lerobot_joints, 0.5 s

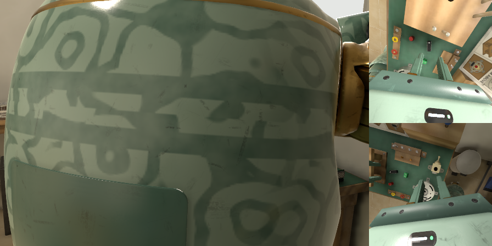R joints 118 14 -103 109 -126 100 84, 477 -27 158, 30 -10 -95, -34 -94 -1, 32. L joints 89 19 -72 73 116 -124 -37, 597 117 103, 0 1 -100, 77 -64 -1, 34. Torso joints 240. Base. Camera -308 -167 389, 89 38 -24, 39 -92 -1
{"right_j1.pos": 118.4, "right_j2.pos": 13.7, "right_j3.pos": -103.3, "right_j4.pos": 108.9, "right_j5.pos": -126.0, "right_j6.pos": 100.2, "right_j7.pos": 83.7, "right_grip.pos": 29, "left_j1.pos": 88.5, "left_j2.pos": 19.0, "left_j3.pos": -71.6, "left_j4.pos": 72.9, "left_j5.pos": 116.0, "left_j6.pos": -123.8, "left_j7.pos": -36.5, "left_grip.pos": 31, "t1.pos": 239.9, "forward.pos": 0.0, "left.pos": 0.0, "turn_left.pos": 0.0}

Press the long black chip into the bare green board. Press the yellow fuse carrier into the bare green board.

{"right_j1.pos": 120.3, "right_j2.pos": 38.1, "right_j3.pos": -107.9, "right_j4.pos": 116.1, "right_j5.pos": -124.3, "right_j6.pos": 88.3, "right_j7.pos": 54.3, "right_grip.pos": 29, "left_j1.pos": 82.2, "left_j2.pos": 18.7, "left_j3.pos": -72.4, "left_j4.pos": 70.9, "left_j5.pos": 106.0, "left_j6.pos": -115.4, "left_j7.pos": -32.3, "left_grip.pos": 31, "t1.pos": 239.9, "forward.pos": 0.0, "left.pos": 0.1, "turn_left.pos": 0.0}
